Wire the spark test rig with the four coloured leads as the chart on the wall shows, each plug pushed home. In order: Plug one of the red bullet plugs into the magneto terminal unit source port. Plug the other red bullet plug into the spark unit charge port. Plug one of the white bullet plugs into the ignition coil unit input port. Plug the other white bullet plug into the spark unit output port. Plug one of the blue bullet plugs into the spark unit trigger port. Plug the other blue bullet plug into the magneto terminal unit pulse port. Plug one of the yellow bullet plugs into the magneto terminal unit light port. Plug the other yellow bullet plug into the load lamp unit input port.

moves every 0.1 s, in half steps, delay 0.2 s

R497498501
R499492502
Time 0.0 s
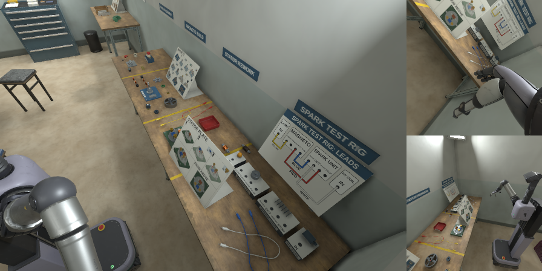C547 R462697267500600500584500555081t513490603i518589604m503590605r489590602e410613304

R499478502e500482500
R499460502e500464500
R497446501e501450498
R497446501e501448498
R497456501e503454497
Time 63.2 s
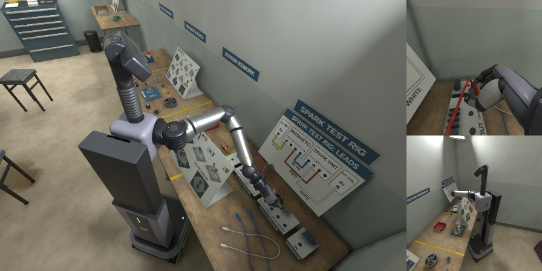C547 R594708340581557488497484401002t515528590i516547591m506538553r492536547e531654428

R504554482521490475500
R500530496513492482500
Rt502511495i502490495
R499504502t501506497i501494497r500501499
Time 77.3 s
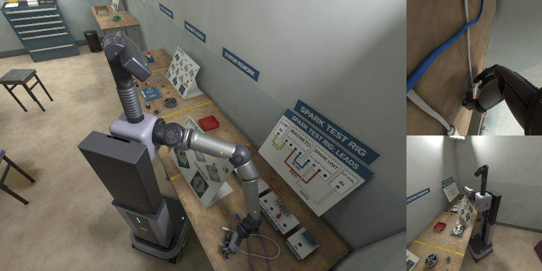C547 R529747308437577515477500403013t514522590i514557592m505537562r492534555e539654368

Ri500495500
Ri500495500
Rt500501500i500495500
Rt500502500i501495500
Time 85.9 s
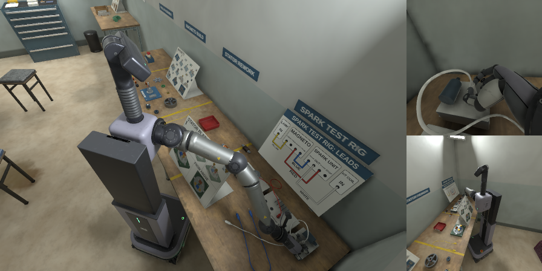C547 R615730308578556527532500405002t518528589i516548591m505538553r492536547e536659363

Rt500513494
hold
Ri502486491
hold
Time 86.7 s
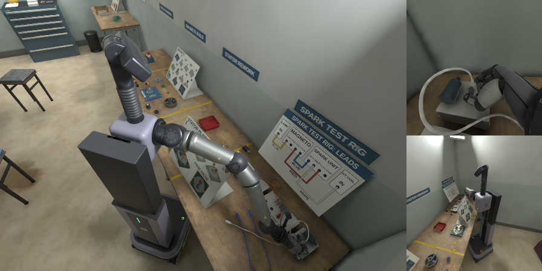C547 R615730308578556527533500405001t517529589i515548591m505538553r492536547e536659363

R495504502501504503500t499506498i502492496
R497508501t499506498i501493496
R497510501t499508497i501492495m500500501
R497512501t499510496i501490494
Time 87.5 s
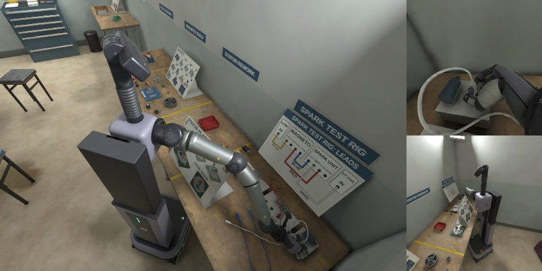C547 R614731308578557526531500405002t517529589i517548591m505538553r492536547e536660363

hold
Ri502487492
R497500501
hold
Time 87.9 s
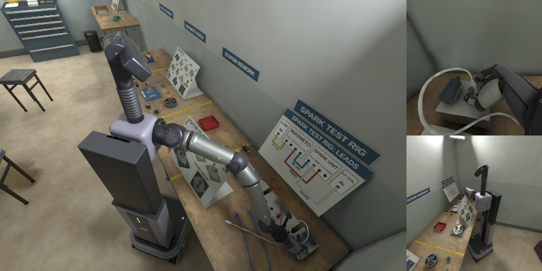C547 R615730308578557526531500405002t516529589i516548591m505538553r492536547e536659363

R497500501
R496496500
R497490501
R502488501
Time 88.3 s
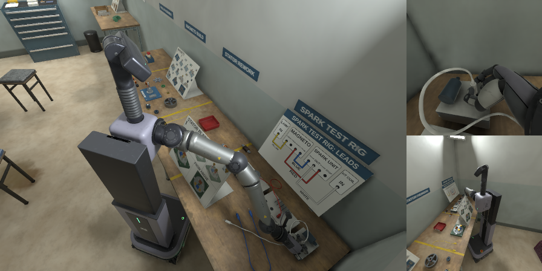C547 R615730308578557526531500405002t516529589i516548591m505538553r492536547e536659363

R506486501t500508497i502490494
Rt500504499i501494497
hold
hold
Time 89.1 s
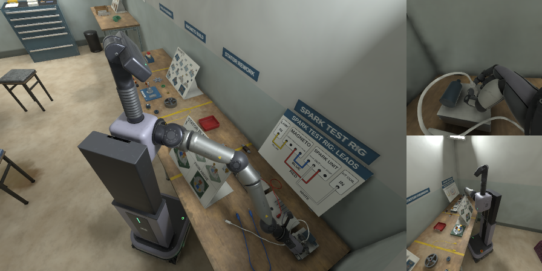C547 R615728308578557526531500405003t515527590i515548591m505538553r492536547e537658364

R498506504
R498508504
R498508504
R498506504
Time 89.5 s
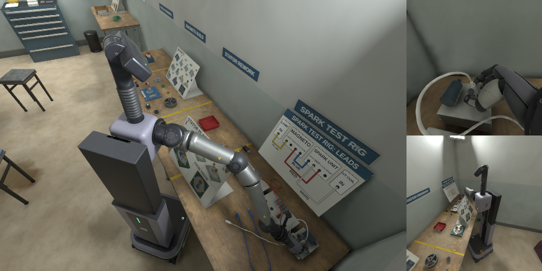C547 R615729308580555524531497405003t515527590i515548591m505538553r492536547e536659363

R499506502
R497506501
R497508501
R497510501t500507497
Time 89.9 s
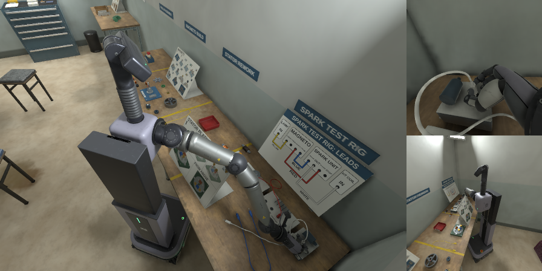C547 R615730308580555524531497405003t515527590i515548591m505538553r492536547e536660362

R499510502t500509496i501492495
R499510502t500510495i502490494
R499508502t500512495i502489494
R496508503t501513494i503488493
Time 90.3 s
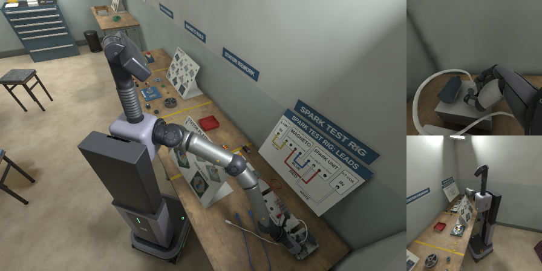C547 R615732308580555524531497405003t515528590i515548591m505538553r492536547e535662362

Rt501514494i502487492
R497506501
hold
hold
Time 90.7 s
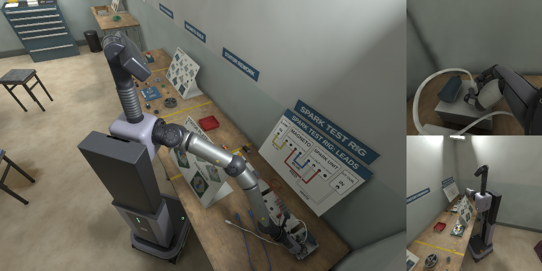C547 R616732308580555524531496405001t516529589i516547591m505538553r492536547e535662361

R497502501t500508496i502491495
R499498502t500501499i500498499
Rt500499500i500501500
Rt500498500i499502500
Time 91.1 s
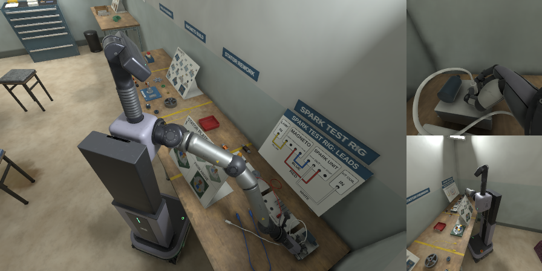C547 R615732308580555524531497405002t516528589i516548591m505538553r492536547e535662361

R496496503t500497501i500503500
R495490502
R495478502t500499500
R495468502t499501500i499502500m500499502r500499502
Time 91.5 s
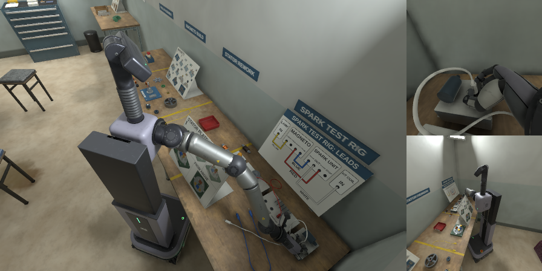C547 R615732308580555524531497405007t516525590i516551591m505538553r492536547e535662361

R496468503t499501500i499502500m500499505r500499504
R498476504i499502500r500499504
Rm500500505r500499505
Rm500500505r500499504
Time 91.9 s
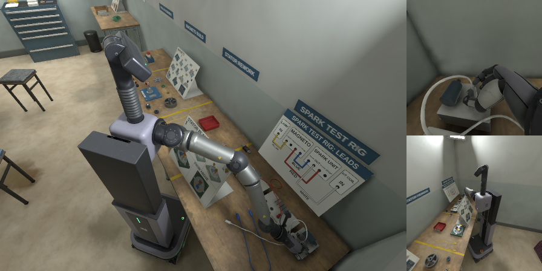C547 R615728308580555524531497405007t515525590i515553591m505537556r492535549e537659364

Rt500499500r500499504
hold
Rm500500501
Rt500504500i501496500
hold
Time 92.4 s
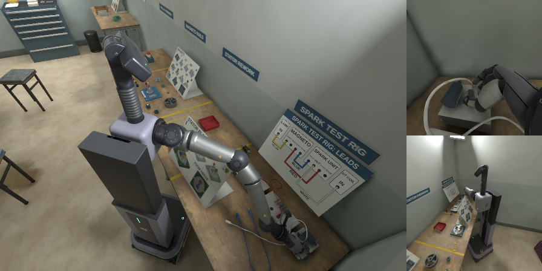C547 R615727308580555524531497405008t515525590i515554591m505537562r492534555e537658364

Ri501495500
Rt500502500i500497500
hold
Rt500502500
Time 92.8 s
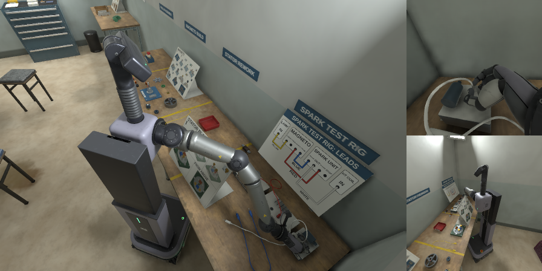C547 R615727308580555524531497405002t515528590i516549591m505537562r492534555e537658364

Rt500502499i501496499
Rt500501500i500499500
Rt500504498i500496498r500500499
R497500501t499500501i499502501r500500501
R497504501
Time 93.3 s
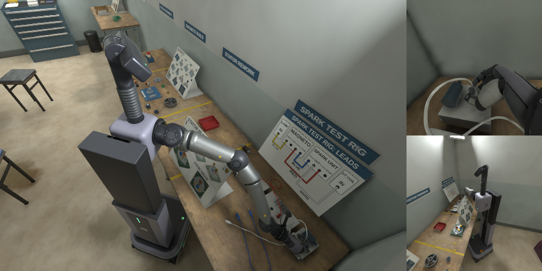C547 R615727308580555524531497405000t515530590i516547591m505537562r492534555e537658364

R499510502r500500501
R499512502
R499514502
R497514501
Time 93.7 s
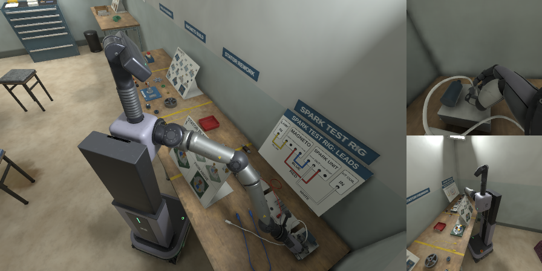C547 R615728308580555524531497405000t515530591i515548592m505537562r492534556e537658364

R497516501
R497518501i500499500
R497518501
Rt498501501i500499500
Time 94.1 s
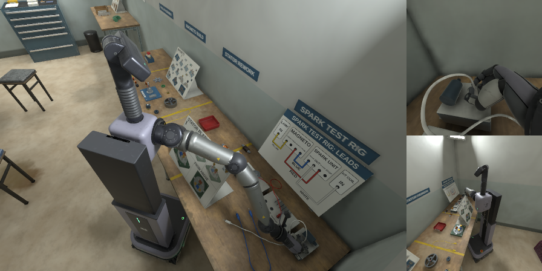C547 R615729308580554524531496405000t516530590i515549592m505537562r492534556e536660363

Rt497501501
hold
hold
R497504501t496491500i499508499
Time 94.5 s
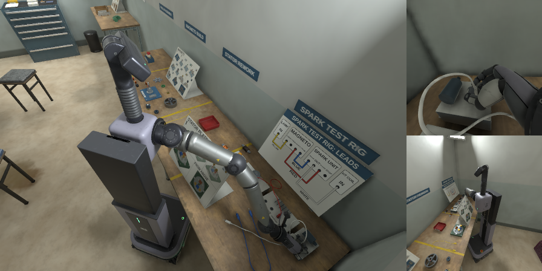C547 R615731308580554524531496405000t516530591i515549592m505537562r492534556e536661362

R497502501t495489500i499510499
R498498499t496489500i499509499
R499488502t500496500i499503500
R496486503t502500500i500499501
R495486502t502502500
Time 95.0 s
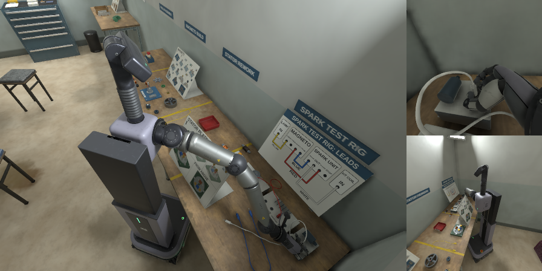C547 R615731308580555524531497405014t512521591i514558591m505537562r492534556e536661362

R493484501i500499500
R487480498
R479472497
R471466495497502501500
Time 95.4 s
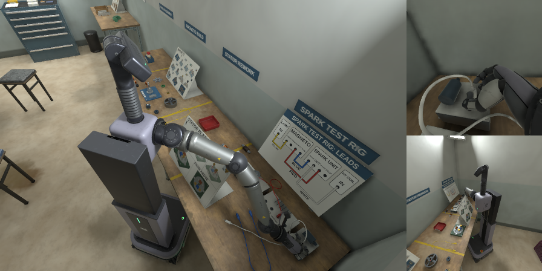C547 R614729308580555524531497405013t514521591i514557592m505537562r492534556e536659363

R472460498492510512500
R474456503486518524500
R468452511482528538500
R455450520479536548500
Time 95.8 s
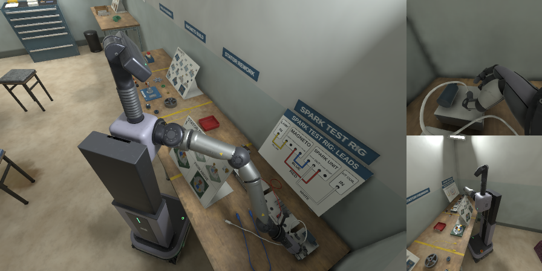C547 R611725307579557522529496405013t514521591i514557591m505537562r492534556e539654367

R435454529480542555500
R419462534482544560500
R406474539486544565500
R398482542490542566500
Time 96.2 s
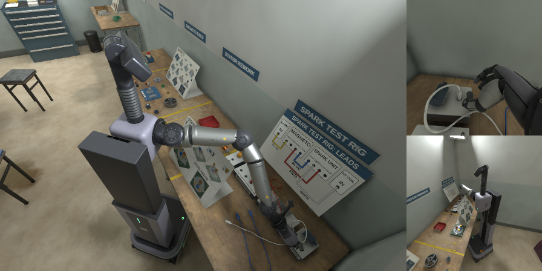C547 R603717309565576501513491401013t514521591i514557591m505537562r492534556e542642383

R390490544496542567500
R383494548501540567500
R378498550506540570500
R375502551511538570500
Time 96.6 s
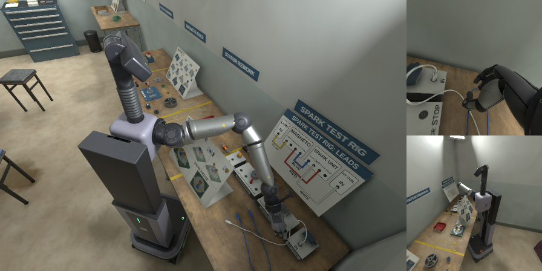C547 R586714315530594484492486401013t514521591i514557591m505537562r492534556e540632395

R376512549518538569500
R376526549523536567500
R382548547529536565500
R390568544533532560500
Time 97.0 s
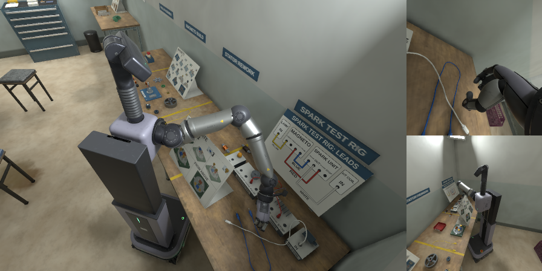C547 R564715324488598488475485404013t514521591i514557591m505537562r492534556e538626397

R407580537535530552500e516554426
R424584528535526542500
R447580519532520531500
R468570511525516521500
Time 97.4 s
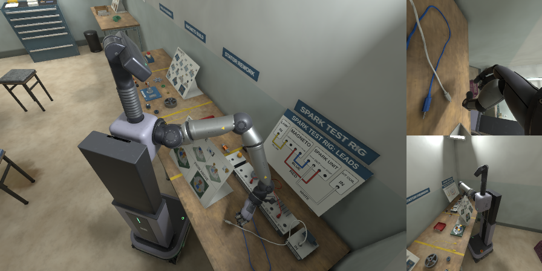C547 R544725332454588511461491409013t514521591i514557591m505537562r492534556e540631388

R484546506516508512500
R494522504
R496506503
hold
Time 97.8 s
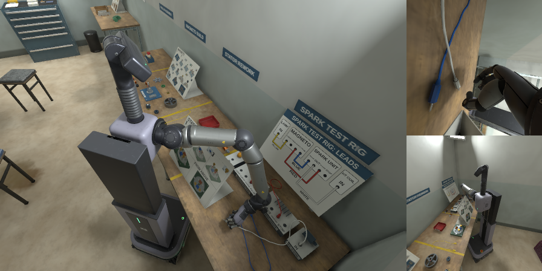C547 R537737335443577530452499412013t514521591i514557591m505537562r492534556e541642378

hold
hold
hold
hold
hold
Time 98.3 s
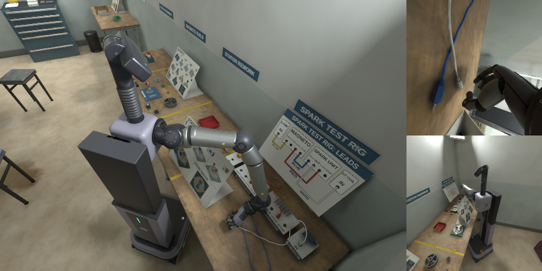C547 R536738335443576531452499412013t514521591i514557591m505537562r492534556e541643377

hold
hold
R500500500
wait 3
R498518499501496498500
R496538498501490498500
R496548498501490498500
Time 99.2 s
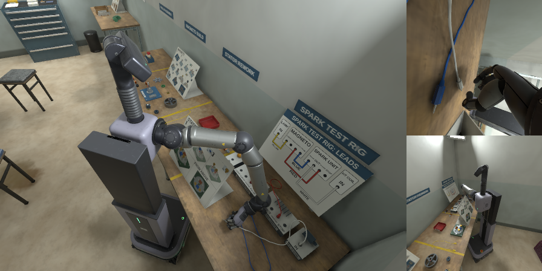C547 R537738335443576531452499412013t514521591i514557591m505537562r492534556e541643377

R498544499
R498528499
hold
hold
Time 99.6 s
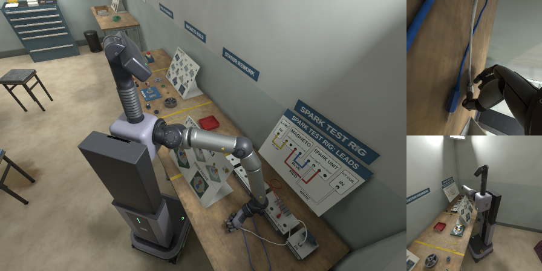C547 R536746334442577528456500410013t514521591i514557591m505537562r492534556e541648374

hold
Rt501504500i501495500
hold
hold
Rt501503500i501495500
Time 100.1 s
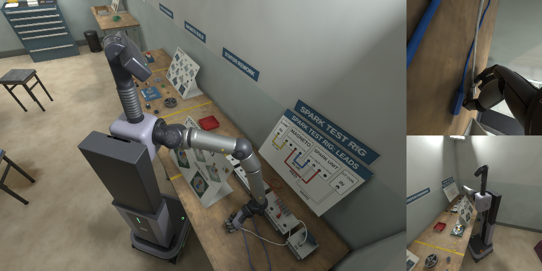C547 R536747334442577528456500410012t514522591i514557591m505537562r492534556e540649373

hold
Rt500502500i500495501
Rt500502500i500495501
Rt500499500i500499500
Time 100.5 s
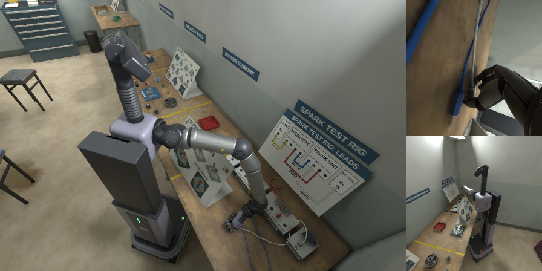C547 R536746334442577528456500410005t514526591i515551591m505537562r492534556e540649373

Rt501504497i501495497m500500499r500500498
Rt502511494i502490493m500500497
Rt502515492i503487491r500500497
Rt501512494i502489493m500500497
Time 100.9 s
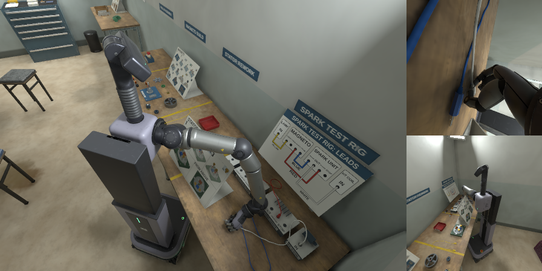C547 R536746334442577528456500410004t514526591i515549591m505537562r492534556e540649373

Rt502514493i503487492m500500497r500500498
Rr500500498
R501502503t502515493i501486492m500500497r500500498
Rt502511495i502489494r500500498
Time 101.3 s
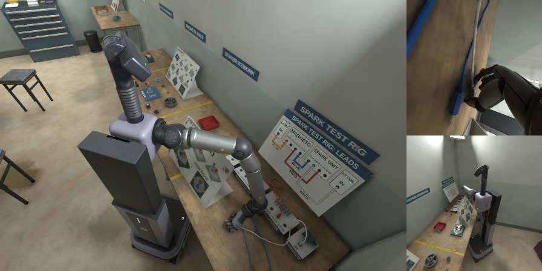C547 R536746334442577528456500410002t514528590i518548591m505537558r492534553e540649373

Rt502512494i503488493m500500498r500500498
Rt502514493i503487492m500500498r500500498
R504486502496500494500t502515492i503485491r500501498
R512458499492502480500m500501498
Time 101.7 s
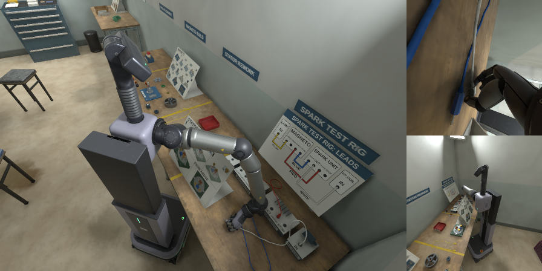C547 R536747334442577528456500410003t515527590i515548591m505537555r492534550e540649373

R529426496484502464500t502513493i503487492r500501499
R552402494479500447500t501509496i501491495r500501499e494396573
R572388493472496438500t501507497i501493496e483390576
R588384494471492432500
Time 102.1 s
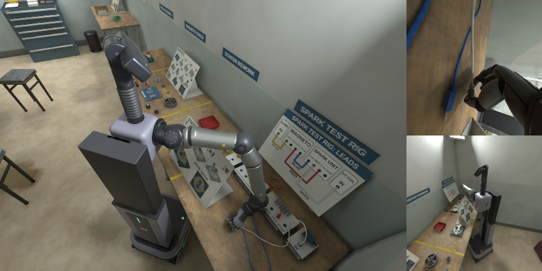C547 R539742334450583525456501410003t515527590i516548591m505538553r492535548e541643378

R595384493468488429500r499501499
R598390494468486429500t500507497
R599398497468484429500
R602408501468482429500
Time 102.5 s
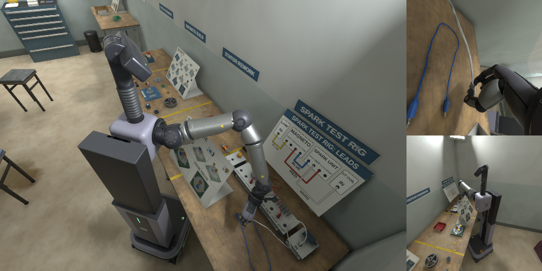C547 R554723331485599508460501408003t515527590i515548591m505538553r492536547e538624392

R599432510470480428500
R593462523473476427500i502492496
R580504537479476430500t501509496i502491495
R563544544485474435500t501511495i502489494
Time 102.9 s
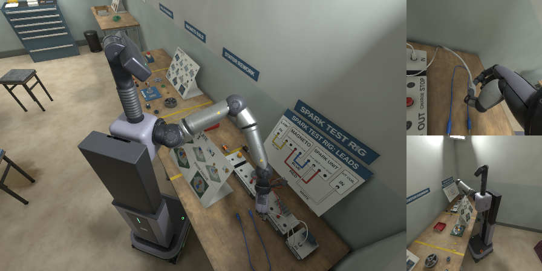C547 R573707330528595489469498405003t514527590i515548591m505538553r491536547e533619406

R543574543492474443500t502512494i502488493
R527586535497474452500t502514493i502487491e510630534
R514578527501476461500t502515492i503486490e506616519
R506562519505478467500
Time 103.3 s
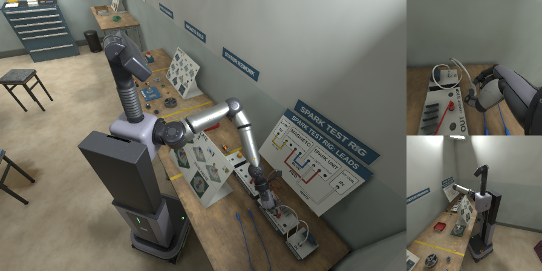C547 R587711337564576486483496402003t514527590i515548592m505538552r491536547e535635419

R502540514505484476500
Rt502511495i502489493
Rt501506498i501493496
hold
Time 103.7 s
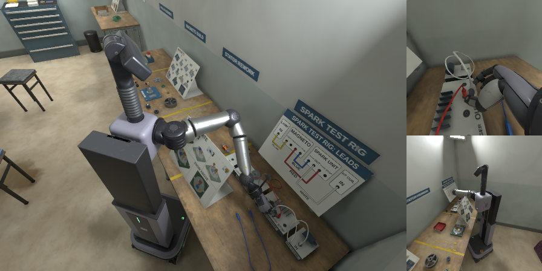C547 R590722341580561496496500400002t514528590i516547591m505538552r491536547e535652421

hold
hold
hold
hold
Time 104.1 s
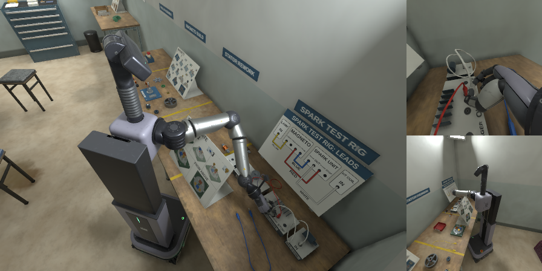C547 R590723341581559498497500400003t514527590i516548591m505538552r491536547e535653421

hold
hold
R501502512498500499500
R506508521
R508512529
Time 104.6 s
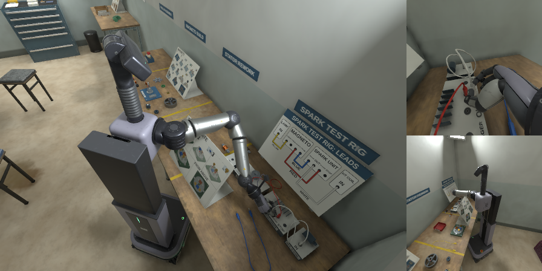C547 R590723341581559498497500400003t514527590i516548591m505538552r491536547e536653421

R510512529497500501500
R506514525
R502516519
R500512509
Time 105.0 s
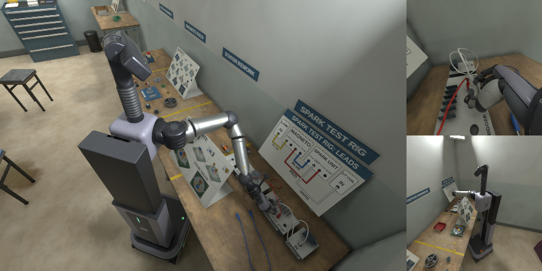C547 R592725345581559497497499400003t514527590i516548592m505538552r491536547e534656424

hold
hold
hold
hold
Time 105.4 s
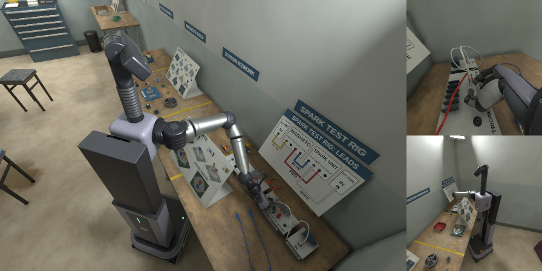C547 R592727347581559497497498400003t514527590i516548592m505538552r491536547e533658425

hold
hold
hold
hold
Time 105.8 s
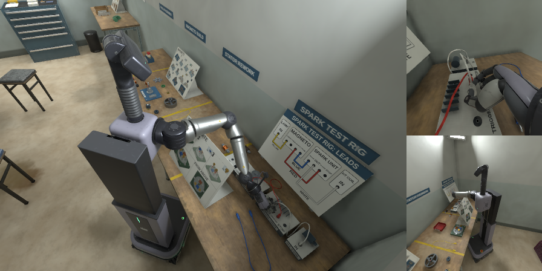C547 R592727347581559497497499400003t514527590i516548592m505538552r491536547e533658425

hold
hold
hold
hold
